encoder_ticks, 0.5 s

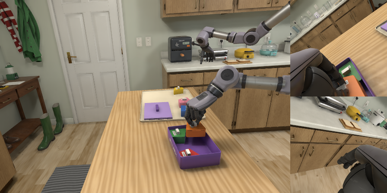R joints 40 16 62 154 104 -87, 585 -422 180, 5 -2 -100, -32 -95 0, 96, tips 15 -12 123, 26 105 124, 5 106 125, -16 106 122, -40 102 103. L joints -6 19 96 -10 -58 45, 455 443 94, 7 4 -100, -81 -57 -8, 6, tips 15 -34 124, 21 -55 126, 5 -56 125, -12 -43 56, -28 -40 51. Torso joints 724. Base. Camera 298 1123 475, 46 -81 -36, -88 -47 -6
2500,2227,2758,3802,3236,1058,96,15,-12,123,26,105,124,5,106,125,-16,106,122,-40,102,103,1982,2259,3141,1937,1391,2566,6,15,-34,124,21,-55,126,5,-56,125,-12,-43,56,-28,-40,51,724,0,0,2048

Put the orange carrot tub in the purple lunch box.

2500,2227,2758,3802,3236,1058,96,15,-12,123,26,105,124,5,106,125,-16,106,122,-40,102,103,1993,2227,3071,1900,1451,2575,0,20,-59,114,20,-38,119,5,-45,119,-12,-42,56,-27,-40,51,724,0,0,2048
